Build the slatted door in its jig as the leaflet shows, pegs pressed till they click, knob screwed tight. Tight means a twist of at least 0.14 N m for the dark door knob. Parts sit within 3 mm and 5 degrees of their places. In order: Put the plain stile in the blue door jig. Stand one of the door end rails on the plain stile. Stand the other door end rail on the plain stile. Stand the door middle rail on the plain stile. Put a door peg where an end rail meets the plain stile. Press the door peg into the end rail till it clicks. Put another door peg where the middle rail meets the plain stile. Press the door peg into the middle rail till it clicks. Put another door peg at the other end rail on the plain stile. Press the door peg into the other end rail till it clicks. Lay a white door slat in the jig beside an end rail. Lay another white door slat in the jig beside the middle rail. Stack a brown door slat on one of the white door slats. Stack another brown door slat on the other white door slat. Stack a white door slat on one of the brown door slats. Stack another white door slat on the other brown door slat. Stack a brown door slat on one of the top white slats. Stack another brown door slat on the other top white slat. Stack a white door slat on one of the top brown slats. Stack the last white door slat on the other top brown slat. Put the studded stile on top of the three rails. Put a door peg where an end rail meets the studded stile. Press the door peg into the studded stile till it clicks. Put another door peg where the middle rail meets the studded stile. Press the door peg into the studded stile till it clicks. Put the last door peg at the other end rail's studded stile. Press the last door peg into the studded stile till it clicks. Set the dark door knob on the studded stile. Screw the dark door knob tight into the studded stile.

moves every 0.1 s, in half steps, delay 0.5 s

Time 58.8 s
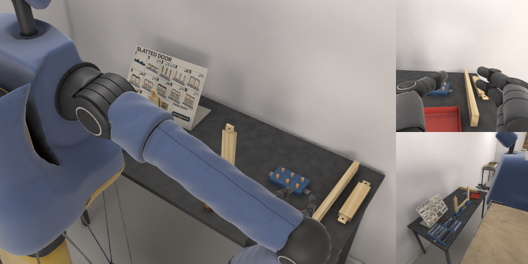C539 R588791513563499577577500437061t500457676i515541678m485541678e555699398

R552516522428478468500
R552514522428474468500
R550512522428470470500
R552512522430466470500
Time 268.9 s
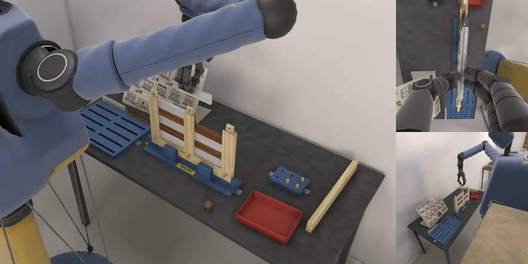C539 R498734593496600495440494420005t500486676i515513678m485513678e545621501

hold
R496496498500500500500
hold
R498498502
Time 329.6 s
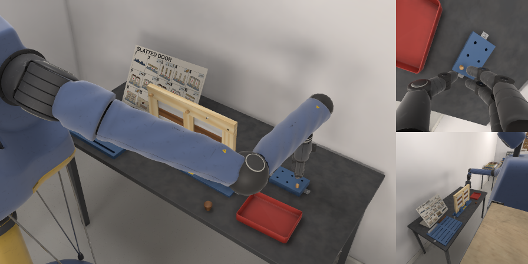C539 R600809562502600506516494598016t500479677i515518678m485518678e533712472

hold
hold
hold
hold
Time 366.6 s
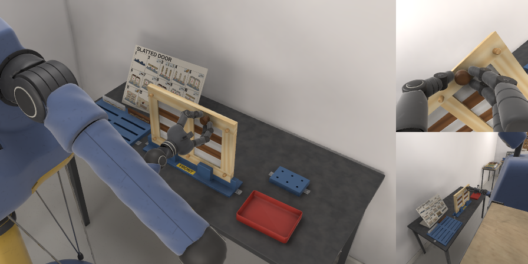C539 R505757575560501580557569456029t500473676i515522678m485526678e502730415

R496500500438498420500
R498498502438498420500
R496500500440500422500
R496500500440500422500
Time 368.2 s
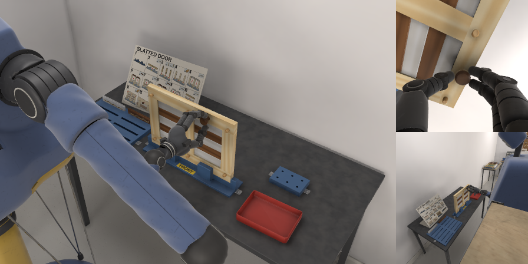C539 R504758575561501579460414532029t500473677i515523678m485526678e503730417

R498496498440498422500i500502500e510484498
R498496498438498422500i500504500
R500494498438500420500t500499500
R498494500440500420500m500501500
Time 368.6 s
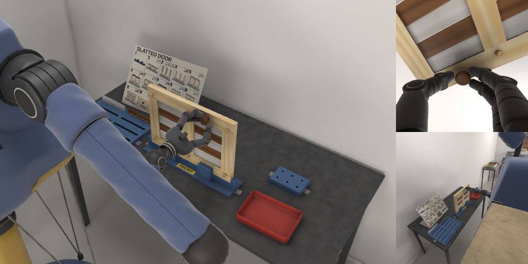C539 R505758575561501579425469558029t500473677i515523678m485526678e504730417

R496496500440500420500e506490502
R496496500440500422500
R498494500438500422500
R496496500438500420500
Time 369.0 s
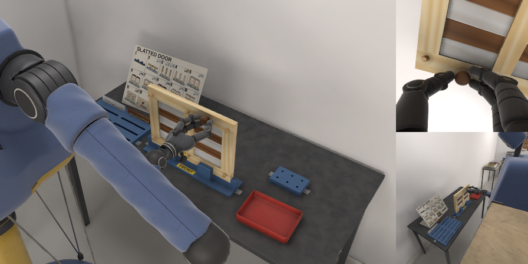C539 R505758574561501579426539556030t500473677i515525678m485526678e505728417

R496494500444498428500t500505500i500495500m500496500
R496496500466500456500
R498496500488500484500t500505500i500495500m500496500
Rt500499500i500495500m500501500
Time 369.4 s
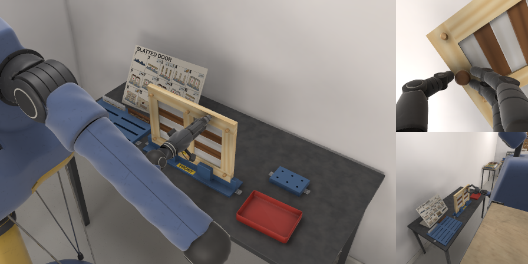C539 R505758574561500579459586531032t500472677i515526678m485527678e505728418

Ri500495500m500501500
Rt500502499i500499500m500499500
Rt500507498i500498499m500496499
Rt500510497i500497498m500494498
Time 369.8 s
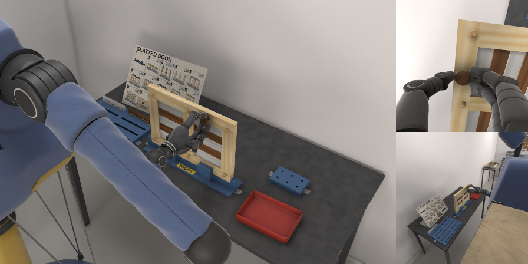C539 R505757574561501579504600496027t500474677i515523678m485525678e505728418

Rt500508498m500495499
Rt500508498i500496499m500494499
Rt500509497i500495498m500493498
hold
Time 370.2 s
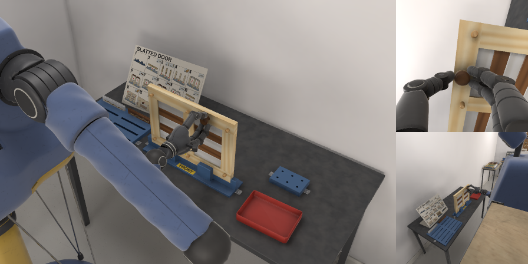C539 R505757574561501579505600495027t500474677i515520678m485525678e505728418

hold
R496498500524500532500i500496499e506492500
R498500500550500564500
R498500500562500578500t500509497i500495499
R496500500562502578500t500510497i500494498m500492498
R496500500562502580500t500512496i500493498m500491497e502496500
R496498500562500580500
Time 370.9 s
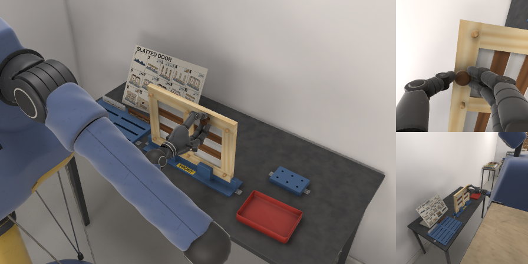C539 R505757574561501579497600501024t500476676i515519677m485524678e505727418

R496498500562500578500m500490497
R496498500562500580500
R496498500562500580500
R496498500560502580500e502494500
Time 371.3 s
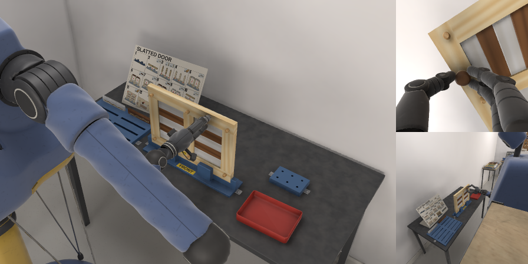C539 R505758574561500579445573542023t500476676i515519678m485524678e505729418

R494498502560502578500
R496496502562502578500
R496498500562500580500
R496496500562500580500e504492498
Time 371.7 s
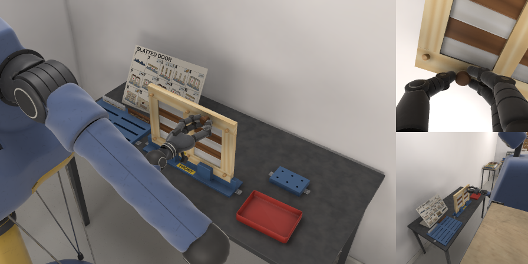C539 R505758575561500580421509560023t500476676i515519678m485524678e504729417

R494496502562500580500
R494496502562502580500
R496496500562502580500
R496496500562500578500e504490498
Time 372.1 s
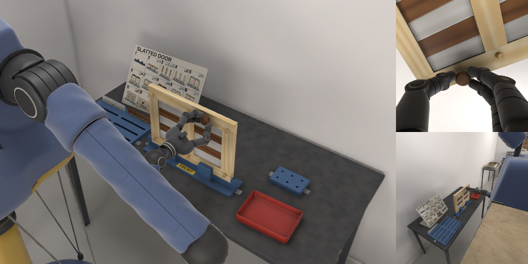C539 R505758575561501579433448553023t500476676i515519678m485524678e504730417

R496496500562500578500
R496496500562500580500
R496496500562500580500
R496496500560500580500e504490498
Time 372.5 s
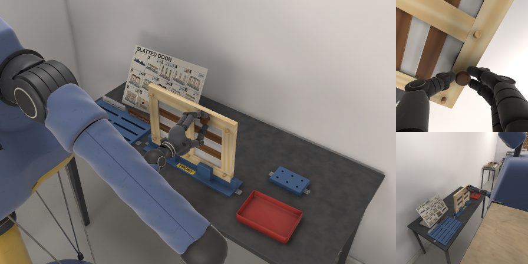C539 R504758575561501579485402513023t500476676i515519678m485524678e503731417

R498494500560500580500
R500494500562502580500
R498496498562502580500e504492496
R498496498562500580500
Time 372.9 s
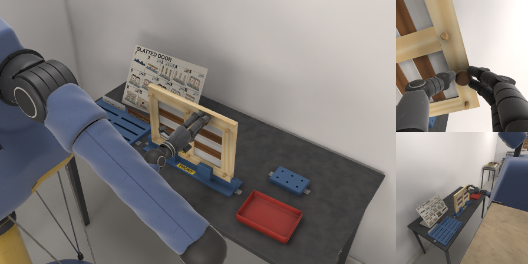C539 R504758575561500579540413470023t500476676i515519678m485524678e503730417

R500496498560500578500
R500498498560500576500
R500498498558502576500
R500498498558502576500e504490498
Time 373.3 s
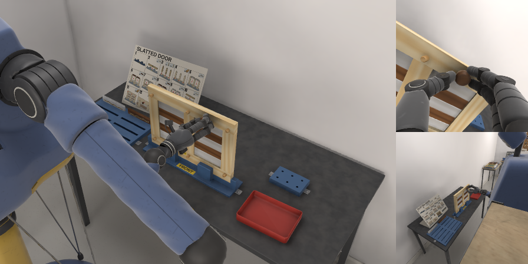C539 R504757575561501579575469442023t500476676i515519678m485524678e503731417

R498500498558500576500
R498500498546500558500
R498498500522500528500
R498498500
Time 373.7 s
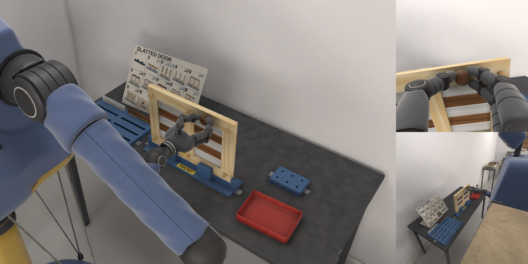C539 R505757575560500580576530442023t500476676i515519678m485524678e503730416

hold
Rt500511496
Rt500505499i500497499m500496499
Rt500499500i500501500m500501500
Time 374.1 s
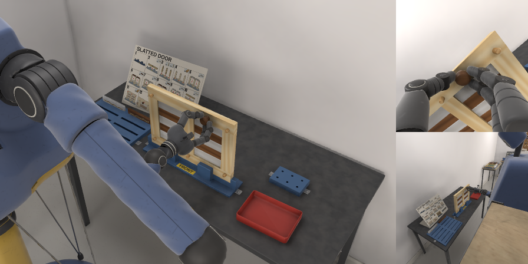C539 R505757575561500580550578462023t500476676i515519678m485524678e502729415

Rt500498500i500502500m500502500
R496498500t500498500i500503500m500503500
Rt500498500i500503500m500503500
Rm500501500
hold
Ri500504500m500499500
R496496500484500480500
R496496500462500450500
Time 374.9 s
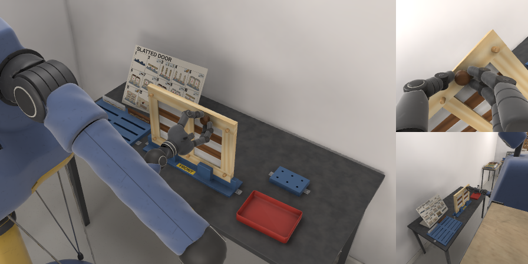C539 R505757575560500580550578462028t500473677i515521678m485526678e502729415

R496498500446500428500e506494502
R494498502440500422500i500501500
R494498502438500420500
R496498502438500420500
R496498500438500422500e508490500
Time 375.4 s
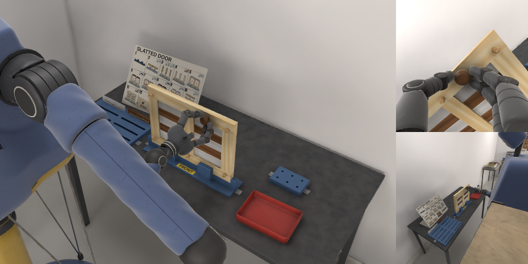C539 R505757575561501580557569456032t500472677i515526678m485527678e502729415

R496498500440498422500
R496498500440498422500
R496500500438500420500
R496500500438500420500e506494502
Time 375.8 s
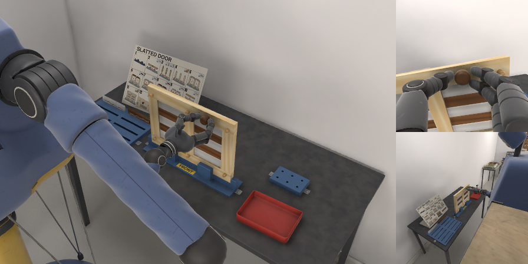C539 R505757575561501579579506439032t500472677i515527678m485527678e502731416

R496500500438500422500
R498500500440498422500
R496500500440498422500
R498500500438500420500
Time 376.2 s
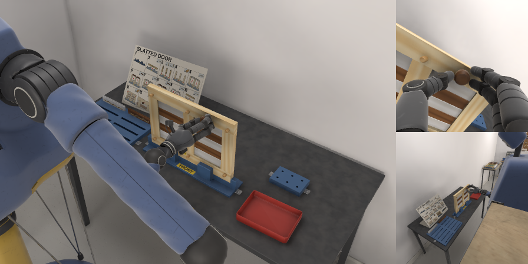C539 R504757575561501579563439452032t500472677i515527678m485527678e503730417

R498498498438500420500e506492502
R498498498438500420500
R498498498440498422500
R498498500440500422500
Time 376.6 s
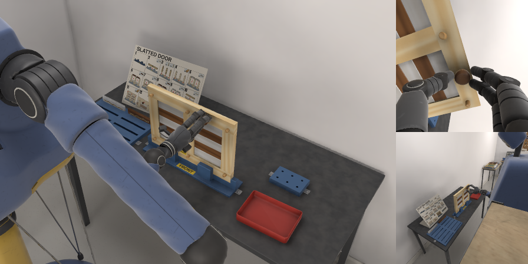C539 R504758575561501579523404484032t500472677i515527678m485527678e503730417

R498496498440500422500e508488500
R498498498438500420500
R500496498438500420500
R498498498438500422500
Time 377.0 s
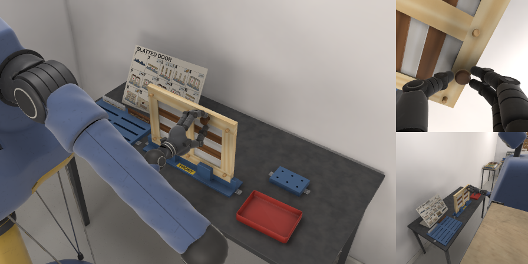C539 R505758575561501579460414532032t500472677i515527678m485527678e503730417

R498494498440498422500e508484500
R498494500440498420500
R500496500440500420500
R498496498438500422500
